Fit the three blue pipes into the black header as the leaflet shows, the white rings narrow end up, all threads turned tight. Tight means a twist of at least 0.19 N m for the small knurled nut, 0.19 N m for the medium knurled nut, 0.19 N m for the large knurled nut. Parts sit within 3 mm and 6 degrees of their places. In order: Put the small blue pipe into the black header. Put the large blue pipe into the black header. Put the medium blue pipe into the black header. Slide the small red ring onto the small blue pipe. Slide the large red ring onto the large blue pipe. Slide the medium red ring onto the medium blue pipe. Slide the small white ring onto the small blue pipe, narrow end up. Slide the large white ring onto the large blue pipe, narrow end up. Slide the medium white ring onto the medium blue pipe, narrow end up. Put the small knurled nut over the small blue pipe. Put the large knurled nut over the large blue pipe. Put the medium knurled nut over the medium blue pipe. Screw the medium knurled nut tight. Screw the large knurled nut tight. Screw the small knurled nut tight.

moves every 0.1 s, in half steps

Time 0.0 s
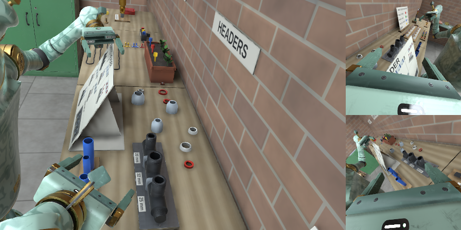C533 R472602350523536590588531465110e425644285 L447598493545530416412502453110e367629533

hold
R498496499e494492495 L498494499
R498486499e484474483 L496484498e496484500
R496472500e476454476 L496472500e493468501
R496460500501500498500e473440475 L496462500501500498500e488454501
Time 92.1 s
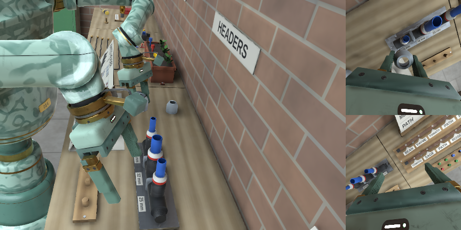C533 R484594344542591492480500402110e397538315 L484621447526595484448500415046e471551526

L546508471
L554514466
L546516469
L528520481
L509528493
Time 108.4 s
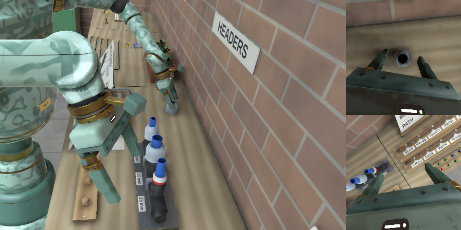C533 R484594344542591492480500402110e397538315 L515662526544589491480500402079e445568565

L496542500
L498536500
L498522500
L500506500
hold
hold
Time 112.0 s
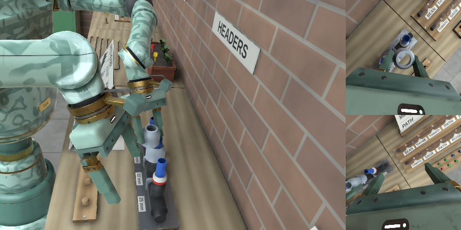C533 R484594344542591492480500402110e397538315 L494620403528589465422500438050e473554493

hold
hold
hold
hold
L519504478
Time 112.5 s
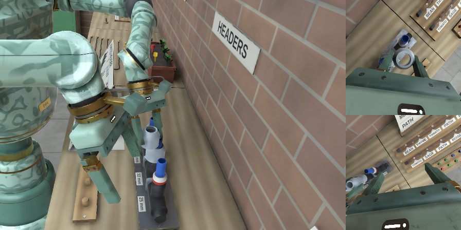C533 R484594344542591492480500402110e397538315 L494620402528589464422500438050e473554492

L535508456
L543512444
L542514448
L528518469
L510524487
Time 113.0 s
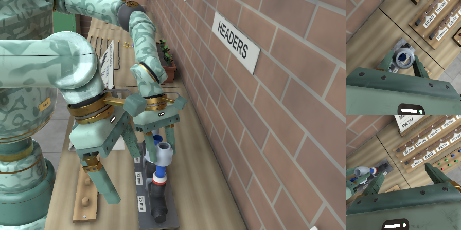C533 R484594344542591492480500402110e397538315 L503624391528589465422500438050e469560479

L500542498
L500560500
L502570502
L500566500
L498552500
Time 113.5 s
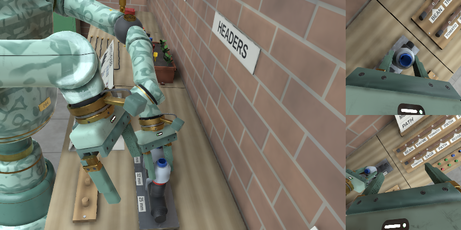C533 R484594344542591492480500402110e397538315 L504640391528589464422500438050e467569477

L498536502
L500520502
hold
hold
hold
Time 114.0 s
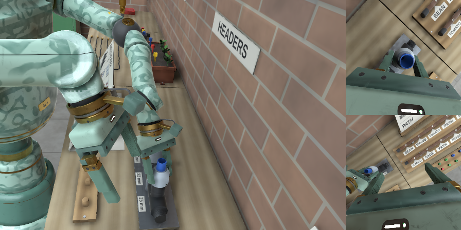C533 R484594344542590492480500402110e397538315 L504643391528589464421500438050e466572476

L500504500500500500520
hold
hold
hold
R504508517500496504462 L497478506500498500500
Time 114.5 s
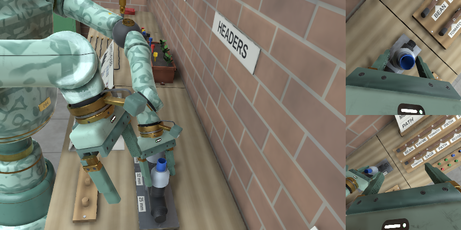C533 R484594344542591492480500402110e397538315 L504644391528589465422500438070e466572476

R515524544499488510500 L496446514
R526542569498480516500 L496422534500496500500
R529556584498476520500 L491414559500492502500
R526562588498476522500 L489424583500490502500
R524562587500476520500 L489440597502488500500
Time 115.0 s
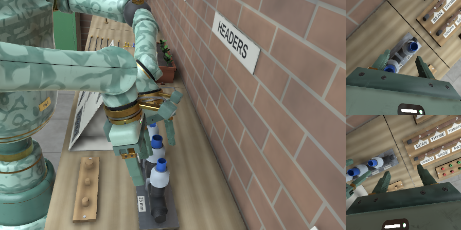C533 R490607363527596497499497400072e415538324 L502625405530589466426500433070e472559490

R524562585500476520500 L492460608502488500500
R524562585500474520500 L495476614502488502500
R525562585498474522500 L497486618502490502500
R526562586498474522500 L496486620502490502500
R530560576498476520500 L492488620502488502500
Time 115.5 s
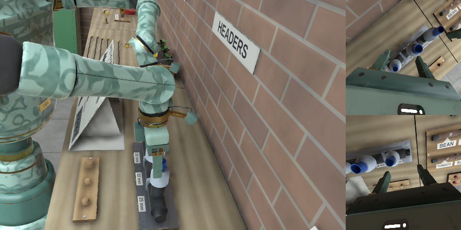C533 R497622383509600500521498402072e436545343 L500620431533589469432500427070e473552517

R533554562500478518500 L493488618502488502500e474478604
R527540541499460512500 L491490618502488500500
R514518520499426506500 L491492618502488500500
R504502502500400502500 L487496617502490502500
R500498498500390500500 L485496617502490502500
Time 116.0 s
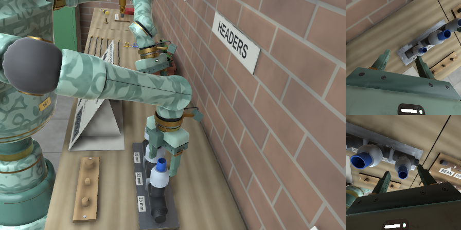C533 R502631393500600500574500432072e444552357 L498617464535590473440499420070e463549544

R498498498500390500500 L482498619502488502500
R498498500498390502500 L482502619504488502500
R500498500498390502500 L480504619502488500500
R500500500500388502500 L479504616502490500500e410510580
R498498498500388502500 L479502612502490502500e407508572
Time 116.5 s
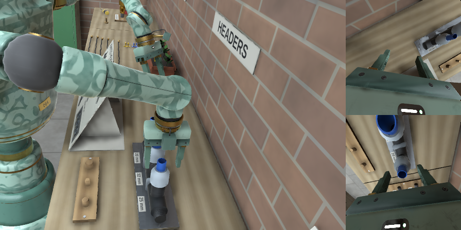C533 R502631393500600500597500526072e444551358 L493617495537590477449500414070e443551568

R498498498500390502500 L480502602502490502500
R500498500500390502500 L485502577502492500500
R500500500500390502500 L491502539
R500500500500390502500
R500500498500390502500
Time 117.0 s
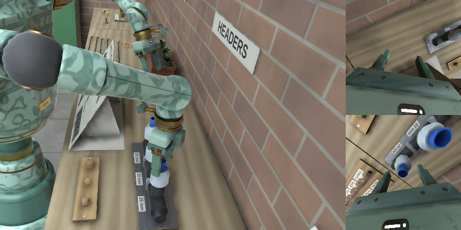C533 R502631393500600500531500595072e444550358 L490618507538590480452500412070e429554577

R500498498498412500500
R498498500498454500500
hold
hold
hold
R496528502
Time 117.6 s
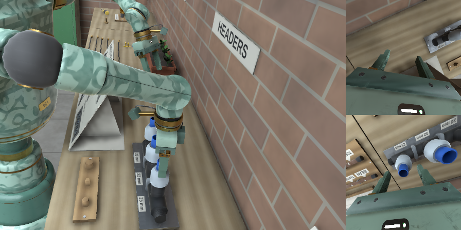C533 R502631393500600500501500600072e444549358 L490618507538590480452500412070e429554576

R494554501
R496564502
R498554500500500500493
R498534500
R498512500500500500493
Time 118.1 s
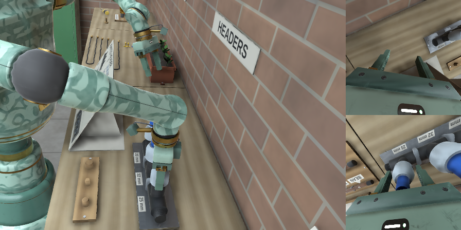C533 R501644393500600500501500600065e445558360 L490618507538590480452500412070e429554576

hold
R500498500500500500493
R500498500
R500498500500500498493
hold
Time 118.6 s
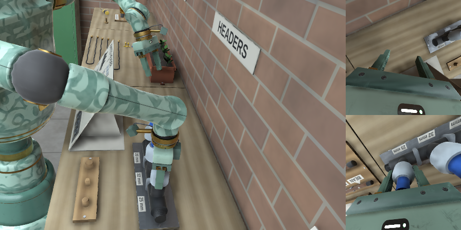C533 R501644393500600500501500600052e445558360 L490618507538590480452500412070e429554576

R500498500500508500500
R500498500500550500500
R500498500500596498500
R500498500502618498500
R500498500502622496500
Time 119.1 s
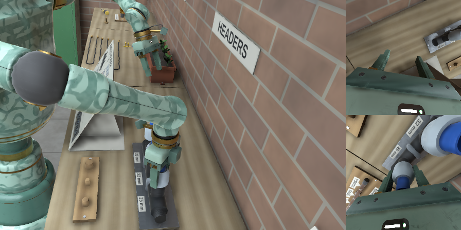C533 R501644393499600500555500584051e445559360 L490618507538590480452500412070e429554576

R500498500500624496500
R500498500500624496500
R500498500500624496500
R500498500501624494500
R498498500501624494500
